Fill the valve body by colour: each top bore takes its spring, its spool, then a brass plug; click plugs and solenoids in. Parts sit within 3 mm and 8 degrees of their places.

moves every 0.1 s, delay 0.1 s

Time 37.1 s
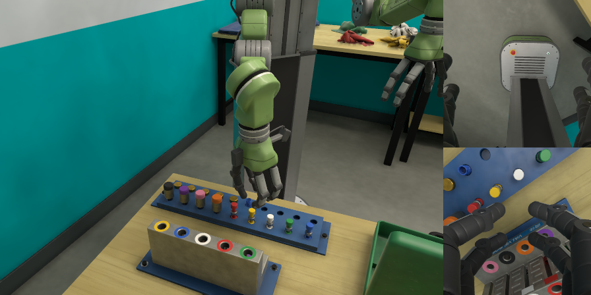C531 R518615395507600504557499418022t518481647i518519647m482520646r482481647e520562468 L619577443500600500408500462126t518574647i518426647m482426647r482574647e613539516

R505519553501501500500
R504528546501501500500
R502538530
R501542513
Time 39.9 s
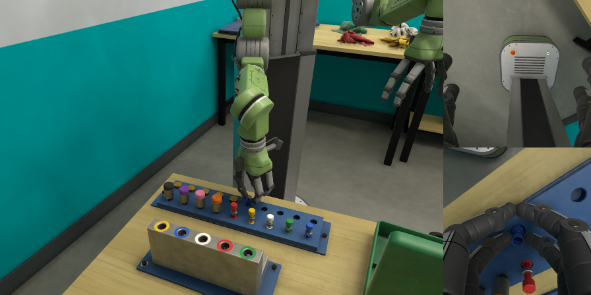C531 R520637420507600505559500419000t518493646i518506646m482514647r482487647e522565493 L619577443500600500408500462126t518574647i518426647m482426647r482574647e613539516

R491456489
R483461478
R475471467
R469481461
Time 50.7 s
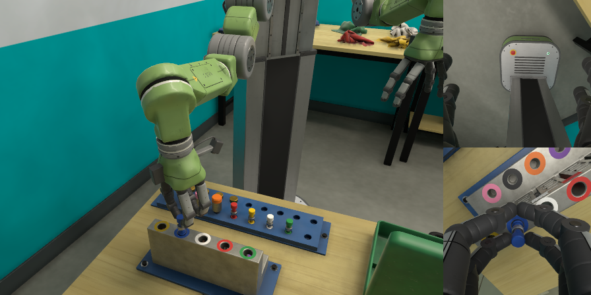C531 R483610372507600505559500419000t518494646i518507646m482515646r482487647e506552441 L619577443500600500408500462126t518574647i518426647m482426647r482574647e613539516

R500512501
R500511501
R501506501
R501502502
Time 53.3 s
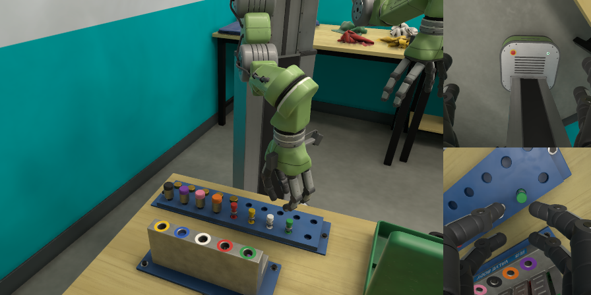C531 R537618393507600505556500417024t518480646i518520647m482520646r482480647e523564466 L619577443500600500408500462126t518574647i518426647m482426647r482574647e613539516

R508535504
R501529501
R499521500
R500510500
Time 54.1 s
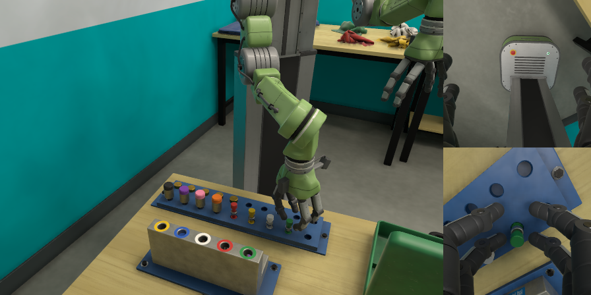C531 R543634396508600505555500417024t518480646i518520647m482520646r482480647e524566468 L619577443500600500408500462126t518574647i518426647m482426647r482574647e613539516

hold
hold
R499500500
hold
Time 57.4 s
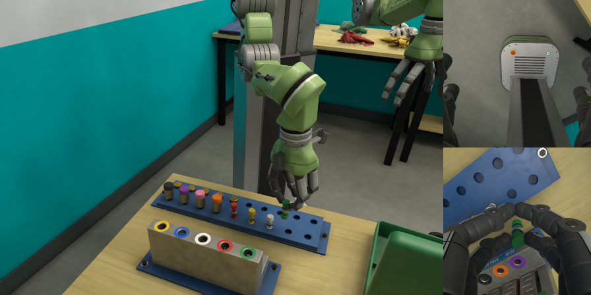C531 R536614387508600505559499419000t518492646i518505646m482514646r482486646e524562460 L619577443500600500408500462126t518574647i518426647m482426647r482574647e613539516

R470484461
R470484461i500496498
R471484462
R474486465
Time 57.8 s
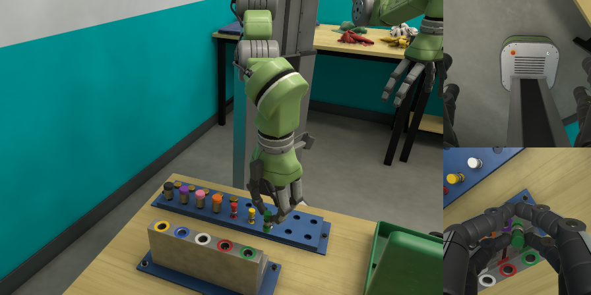C531 R523607371508600506559500419000t518492646i518505646m482514646r482486646e520555443 L619577443500600500408500462126t518574647i518426647m482426647r482574647e613539516

R481497476
R489507486
R496508496
R500503500
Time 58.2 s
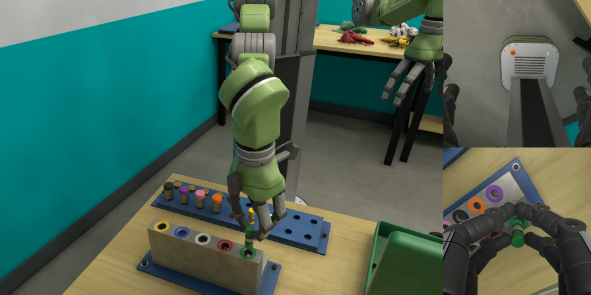C531 R515606359508600506559500419000t518492646i518505646m482514646r482486646e517549432 L619577443500600500408500462126t518574647i518426647m482426647r482574647e613539516

hold
hold
hold
Rt500502498
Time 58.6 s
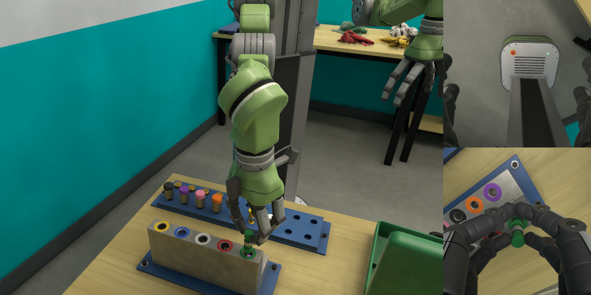C531 R515607359508600505559500419000t518492646i518505646m482514646r482486646e517550432 L619577443500600500408500462126t518574647i518426647m482426647r482574647e613539516

hold
hold
R501498502t500503499
hold
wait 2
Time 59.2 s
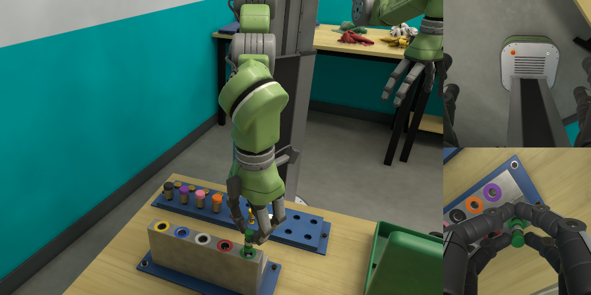C531 R515607359507600505559500419000t518492646i518504646m482514646r482486646e517550433 L619577443500600500408500462126t518574647i518426647m482426647r482574647e613539516

R500502501
R500506501
R500512501
R500516501t500502499i500497498
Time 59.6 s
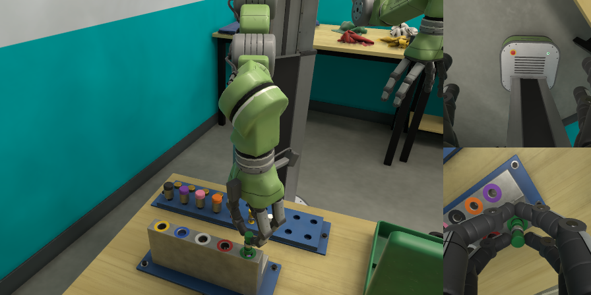C531 R515609359507600505559500419000t518492646i518504646m482514646r482486646e517550433 L619577443500600500408500462126t518574647i518426647m482426647r482574647e613539516

R500517501
R500515501
R500510501i500497499
hold
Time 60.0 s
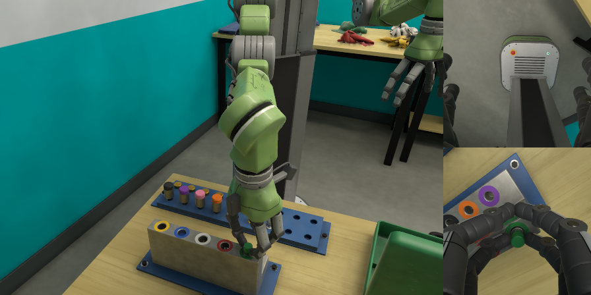C531 R515615359508600506559500419000t518492646i518505646m482514646r482486646e517551432 L619577443500600500408500462126t518574647i518426647m482426647r482574647e613539516

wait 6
R500498501
Rt500499500i500501500m500497499r500503499
R500497501t500493501i500509501m500502500r500498500
R501495502t500488501i500515501m500505500r500495500
R502486504i500514500m500505500r500494500
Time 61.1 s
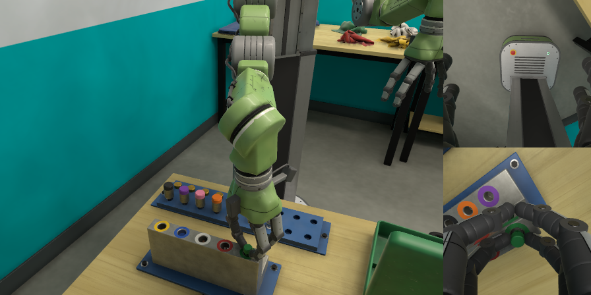C531 R515616359508600505559500419000t518491646i518506646m482514647r482486646e517551433 L619577443500600500408500462126t518574647i518426647m482426647r482574647e613539516

R504480510t500494500i500509500m500504500
R510488526r500498500
R517501542500501500500
R521509550500502500500t500501500i500499500
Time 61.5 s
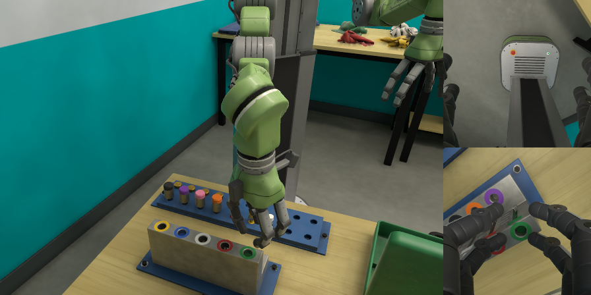C531 R516610361507600505559499419024t518479647i518520646m482519647r482480646e518553437 L619577443500600500408500462126t518574647i518426647m482426647r482574647e613539516

R521511551501502500500i500499500
R521512551501502500500
R520513550
R518518546501501500500
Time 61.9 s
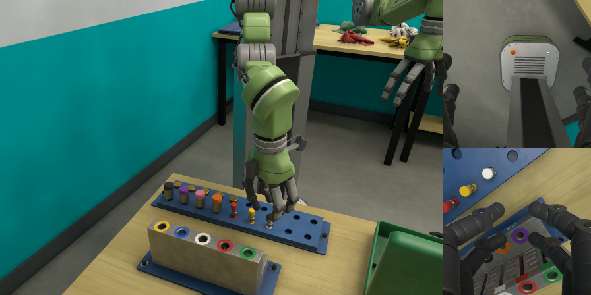C531 R525615384507600504556499417023t518480647i518520646m482520647r482480646e521562458 L619577443500600500408500462126t518574647i518426647m482426647r482574647e613539516

R516526540501501500500
R510533525
R504537511
R501531502
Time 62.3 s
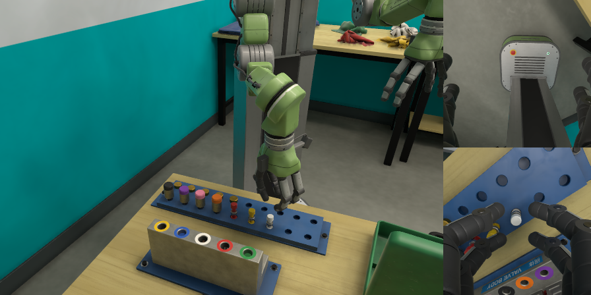C531 R532625400507600505555500417023t518480647i518520646m482520647r482480646e522566473 L619577443500600500408500462126t518574647i518426647m482426647r482574647e613539516

R500522500
R500511500
hold
hold
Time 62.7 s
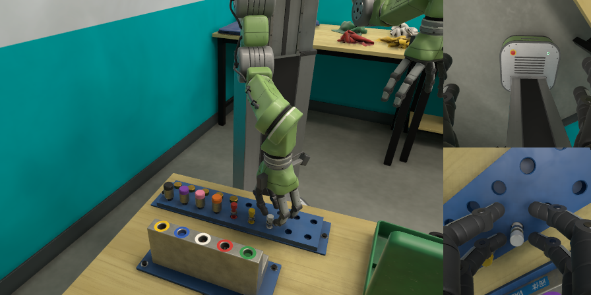C531 R532635400507600505555500417023t518480647i518520646m482520647r482480646e522567473 L619578443500600500408500462126t518574647i518426647m482426647r482574647e613539516

R499499502
R499500501t500503500i500498500m500497500r500502500
Rt500505500i500495500m500495500r500505500
R499501500t500505500
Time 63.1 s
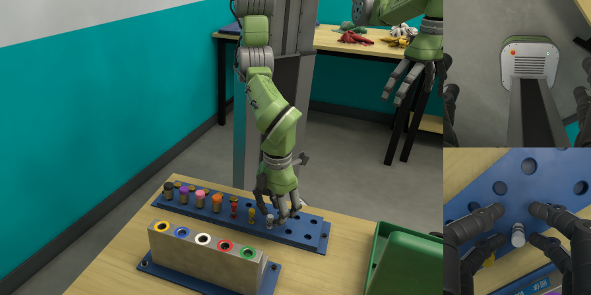C531 R532635400507600505555500417022t518481647i518519646m482520647r482480646e522567474 L619577443500600500408500462126t518574647i518426647m482426647r482574647e613539516

R499501501500499500500t500505500i500495500m500495500r500505500
R499500501500498500500t500505500i500495500m500495500r500505500
Rt500505500i500495500m500495500r500505500
R500499502500499500500t500505500i500495500m500500499r500499500
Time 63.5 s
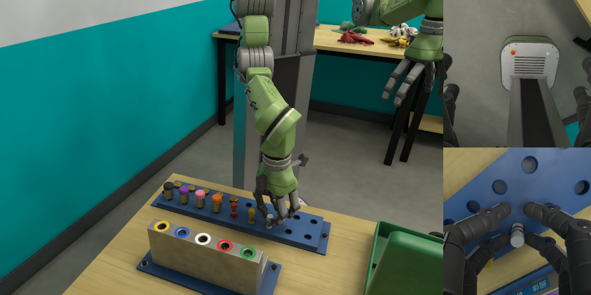C531 R532636400507600505557500418010t518488647i518513647m482515647r482485647e522567473 L619577443500600500408500462126t518574647i518426647m482426647r482574647e613539516

R500499502500499500500t500505500i500495500m500500499r500499499
R500500501500498500500t500505500i500495500
Ri500495500
Rt500503498i500495497m500494498r500507498
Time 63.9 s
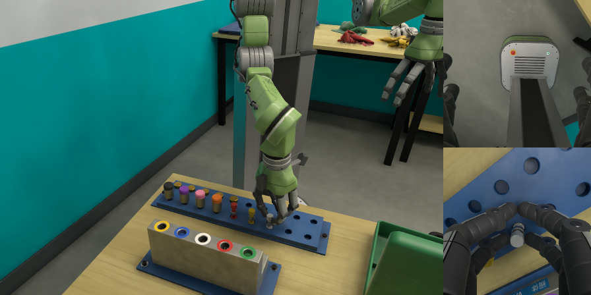C531 R531635400507600505558500419000t518494647i518508647m482515647r482484647e522567473 L619577443500600500408500462126t518574647i518426647m482426647r482574647e613539516

R500498501i500496497
R500497501
R500496501499499500500
R500493501t500502499
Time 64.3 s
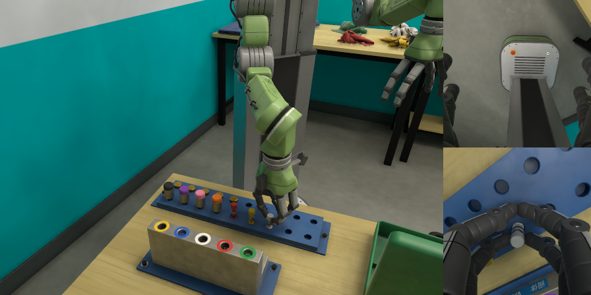C531 R532635400507600505558500419000t518494646i518507646m482514646r482486646e522567473 L619577443500600500408500462126t518574647i518426647m482426647r482574647e613539516

R500484501500500500500
R499474500
R493463495
R486458489
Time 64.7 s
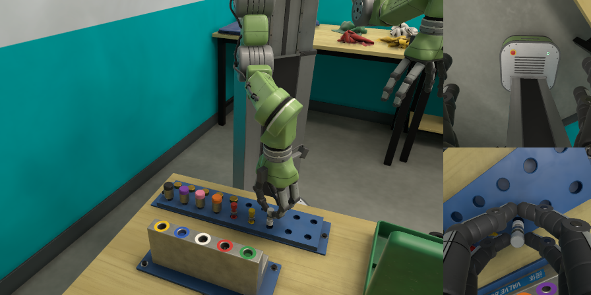C531 R531629400507600505559500419000t518494646i518507646m482514646r482486646e522566474 L619577443500600500408500462126t518574647i518426647m482426647r482574647e613539516

R476462480
R468471472
R463479468
R461483467
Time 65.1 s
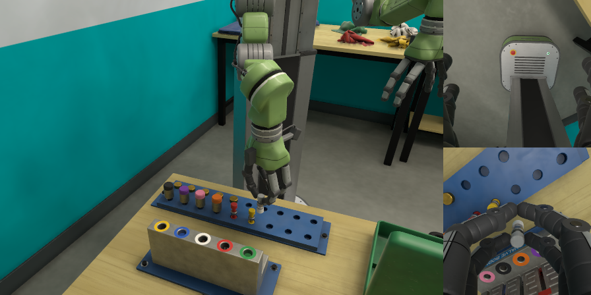C531 R522614392507600505559500419000t518494646i518507646m482514646r482486646e521563465 L619577443500600500408500462126t518574647i518426647m482426647r482574647e613539516

R460484467
R460484467
R460484467
R463487470
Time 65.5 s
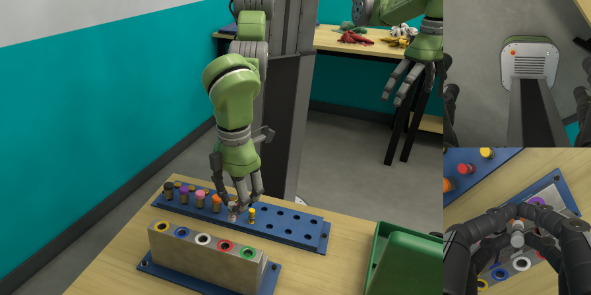C531 R506608378508600506559500419000t518494646i518507646m482514646r482486646e515557449 L619577443500600500408500462126t518574647i518426647m482426647r482574647e613539516

R474497478
R486507488
R495508496
hold
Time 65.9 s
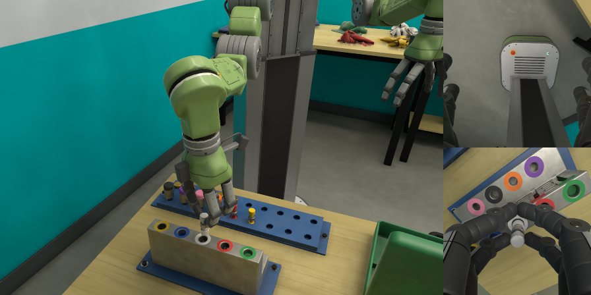C531 R494606369508600506559500419000t518494646i518507646m482514646r482486646e509552439 L619577443500600500408500462126t518574647i518426647m482426647r482574647e613539516

hold
hold
hold
R500501501
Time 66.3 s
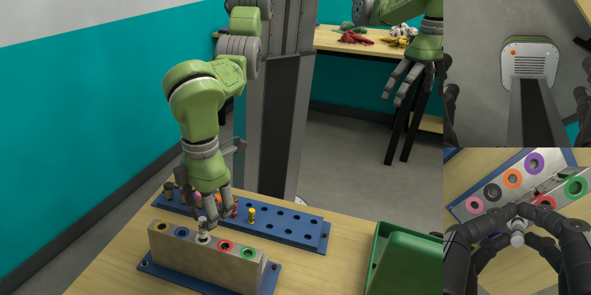C531 R494607368507600505559500419000t518494646i518507646m482514646r482486646e509552439 L619577443500600500408500462126t518574647i518426647m482426647r482574647e613539516

R500505501
R500510502
R501515502
R500516501
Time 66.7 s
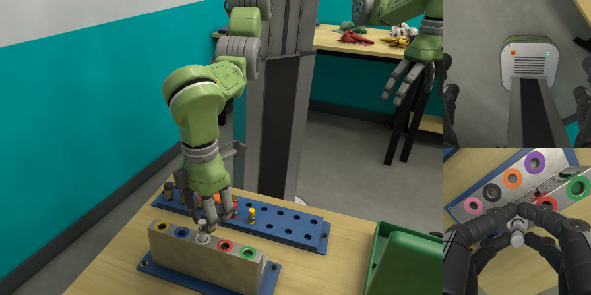C531 R494610368507600505559500419000t518494646i518507646m482514646r482486646e509553439 L619577443500600500408500462126t518574647i518426647m482426647r482574647e613539516

R501515501
R500509501
hold
hold
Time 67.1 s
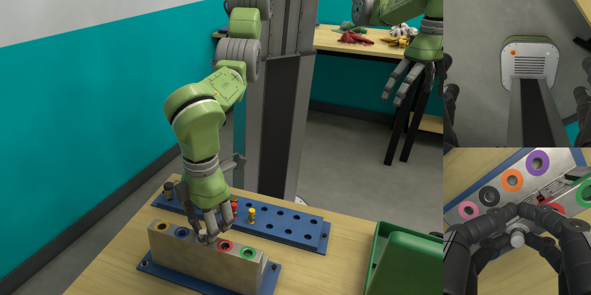C531 R494616368507600506559500419000t518494646i518507646m482514646r482486646e509554439 L619577443500600500408500462126t518574647i518426647m482426647r482574647e613539516

R501498502
Rr500505499
Rt500498500i500501500m500498499r500502499
R500498501t500491501i500507501m500502500r500498500
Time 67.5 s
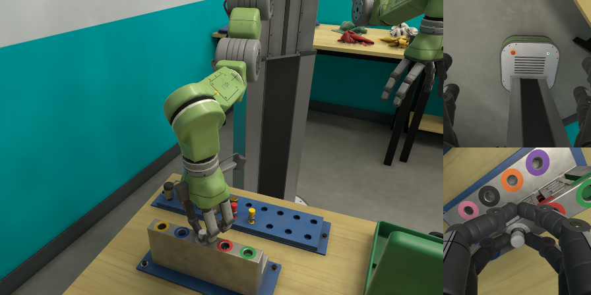C531 R494616368507600505559500419000t518494646i518507646m482514646r482486646e510554439 L619577443500600500408500462126t518574647i518426647m482426647r482574647e613539516

R500497501t500487501i500512501m500505500r500495500
R501495502t500489500m500505500r500494500
R503486504i500507500
R507479509r500498500
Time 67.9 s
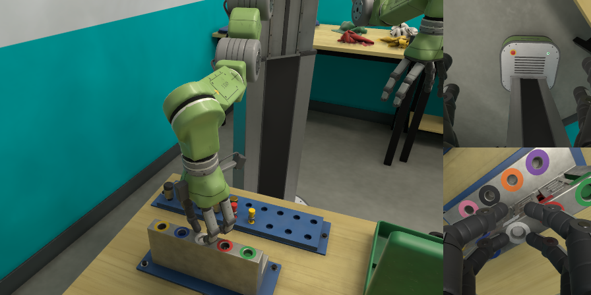C531 R493615368507600505559500419019t518482647i518517647m482518646r482482646e510554439 L619577443500600500408500462126t518574647i518426647m482426647r482574647e613539516

R517487523500501500500
R527501537
R532509544500502500500
R533510545
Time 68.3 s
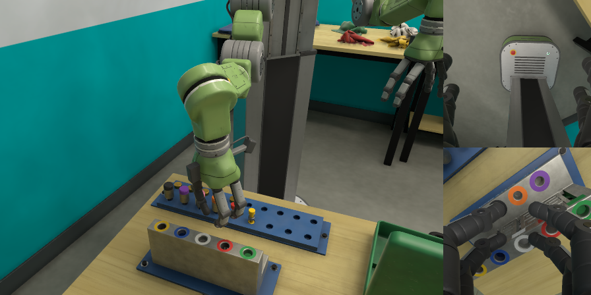C531 R500611376507600505558500419023t518480646i518520647m482520646r482480646e513558448 L619577443500600500408500462126t518574647i518426647m482426647r482574647e613539516

R533510545501501499500
R533511544501502499500
R530517540
R526525536
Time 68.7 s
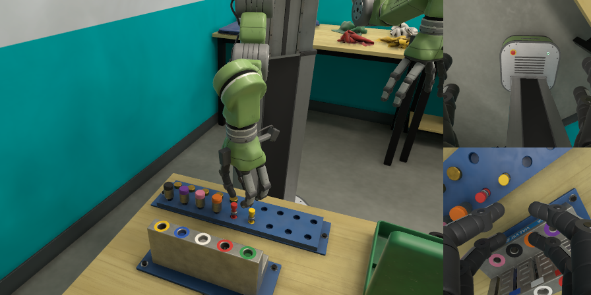C531 R514615394507600504556500417023t518480646i518520647m482520646r482480646e519564467 L619577443500600500408500462126t518574647i518426647m482426647r482574647e613539516

R516532523
R507537510
R502532502500501500500
R500523501
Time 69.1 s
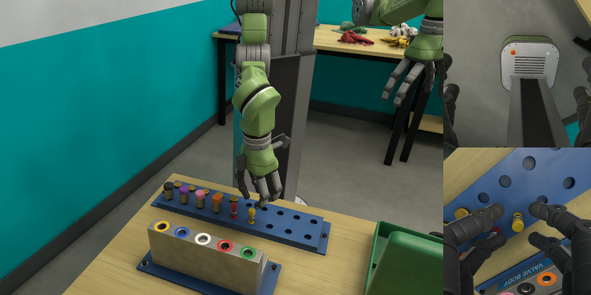C531 R521628404507600505556500417024t518480646i518520647m482520646r482480646e521567478 L619577443500600500408500462126t518574647i518426647m482426647r482574647e613539516

R499512501
hold
R500499501
hold
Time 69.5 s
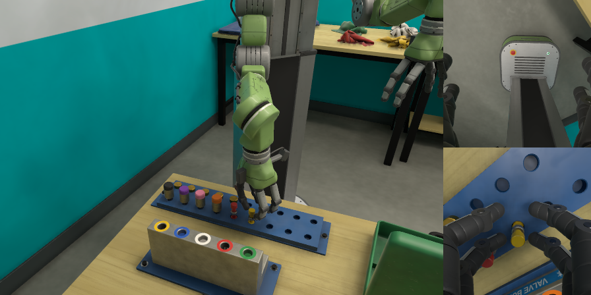C531 R521634404507600505555500416024t518480646i518520647m482520646r482480646e521567478 L619577443500600500408500462126t518574647i518426647m482426647r482574647e613539516

hold
hold
R500500501500499500500t500504500i500495500m500495500r500504500
R500501501
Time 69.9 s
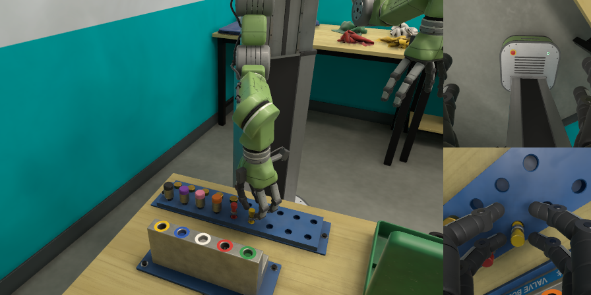C531 R521634404507600505555500416023t518480646i518520647m482520646r482480646e521567478 L619577443500600500408500462126t518574647i518426647m482426647r482574647e613539516

R500501501500499500500t500504500i500495500r500505500
R500500501500499500500t500504500i500495500m500495500r500505500
R500499501500498500500t500504500i500495500m500495500r500505500
Rt500504500i500495500m500498500r500502500
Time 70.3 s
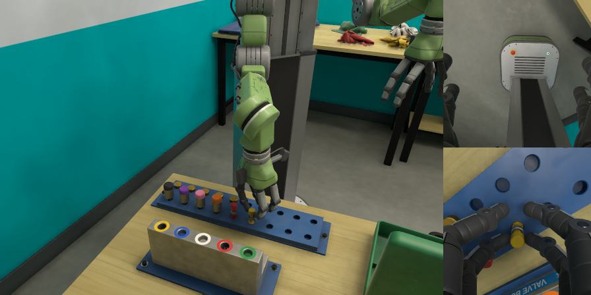C531 R521635404507600505556500417013t518485646i518514647m482515647r482485647e521567478 L619577443500600500408500462126t518574647i518426647m482426647r482574647e613539516

R500499501500499500500t500504501i500495500m500501500r500500499
R500499501500499500500t500504500i500495500r500500499
R500500501500498500500t500505500i500495500
Rt500505500i500496500
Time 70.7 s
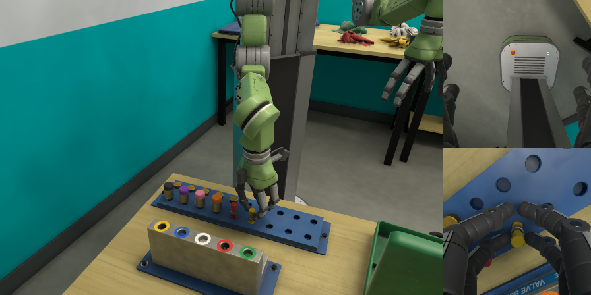C531 R521634404507600505558500419001t518491647i518508647m482516647r482485646e521567478 L619577443500600500408500462126t518574647i518426647m482426647r482574647e613539516

R499499501t500503499i500496498m500493498r500505499
R499497501t500506496i500489494m500486495r500512496
R500496501t500501498i500496497m500494498r500505499
R500493501
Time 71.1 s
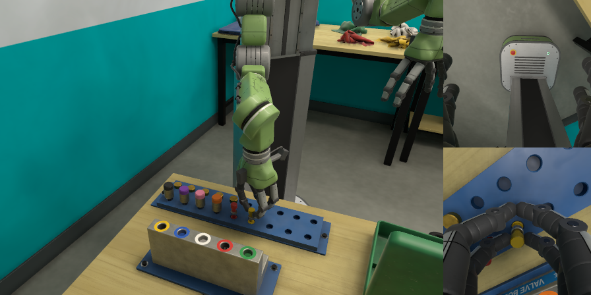C531 R521634404507600505559500419000t518493646i518505646m482513647r482486646e521567478 L619577443500600500408500462126t518574647i518426647m482426647r482574647e613539516

R500482501
R498471500
R490460495
R481456490
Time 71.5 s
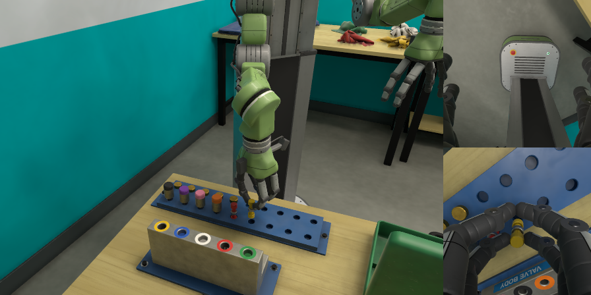C531 R521627404507600505559500419000t518492646i518506646m482514647r482485647e521567478 L619577443500600500408500462126t518574647i518426647m482426647r482574647e613539516

R468462482
R457474476
R451481472500500500500
R450484472e482484463 Le500501500
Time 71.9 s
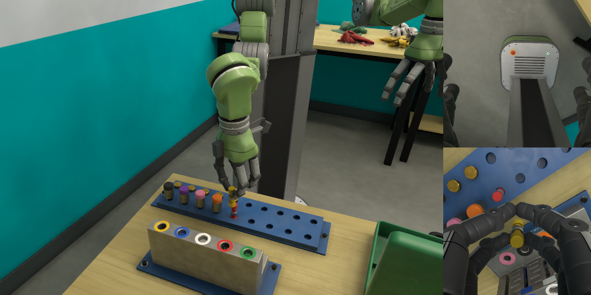C531 R509613397507600505559500419000t518492646i518506646m482514647r482485647e519563468 L619577443500600500408500462126t518574647i518426647m482426647r482574647e613539516

R451485472
R451485473
R452485474
R454486475
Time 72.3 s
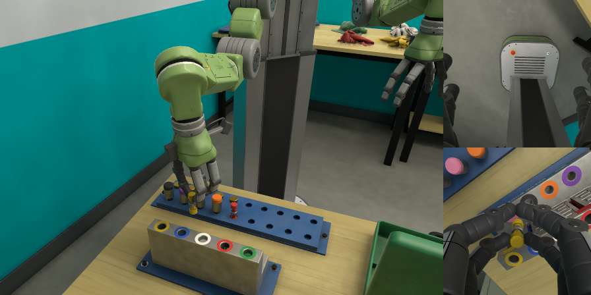C531 R485606384508600505559500419000t518492646i518506646m482514647r482485647e510557453 L619577443500600500408500462126t518574647i518426647m482426647r482574647e613539516

R466496481
R480507489
R493508497
R499502500
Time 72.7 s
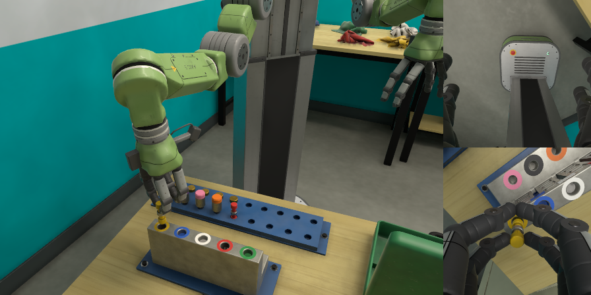C531 R472606377508600506559500419000t518492646i518506646m482514647r482485647e502551442 L619577443500600500408500462126t518574647i518426647m482426647r482574647e613539516

hold
hold
hold
hold
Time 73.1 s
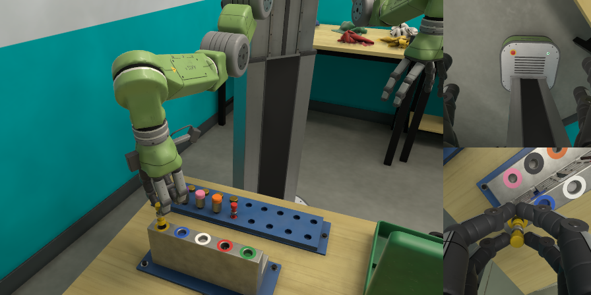C531 R472606377507600505559500419000t518492646i518506646m482514647r482485647e502551442 L619577443500600500408500462126t518574647i518426647m482426647r482574647e613539516

R500502501
R501506502
R501512502
R501517502
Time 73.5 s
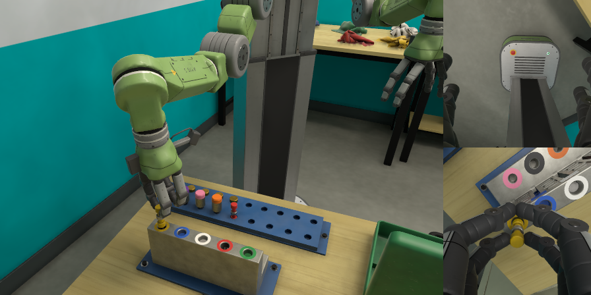C531 R472608377507600505559500419000t518492646i518506646m482514647r482485647e502552442 L619577443500600500408500462126t518574647i518426647m482426647r482574647e613539516

R500519501
R500517501
R500510501
hold
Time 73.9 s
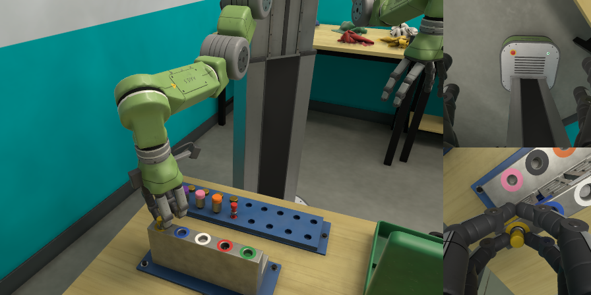C531 R472616376507600505559500419000t518492646i518506646m482514647r482485647e502553442 L619577443500600500408500462126t518574647i518426647m482426647r482574647e613539516

hold
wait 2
R501498501t500501499i500498499m500496498r500503498
Rt500496500i500505500m500500499r500500499
R500497501t500490501i500512501m500505500r500496500
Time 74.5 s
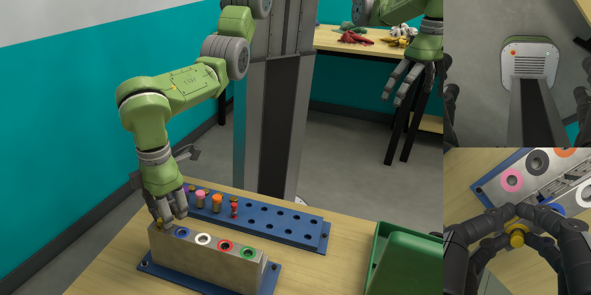C531 R472616376507600505559500419000t518492646i518506646m482514646r482485646e502553443 L619577443500600500408500462126t518574647i518426647m482426647r482574647e613539516

R501495502t500489501i500514501m500506500r500495500
R504486504i500510501
R510479509500501500500t500496500
R523486520500503500500
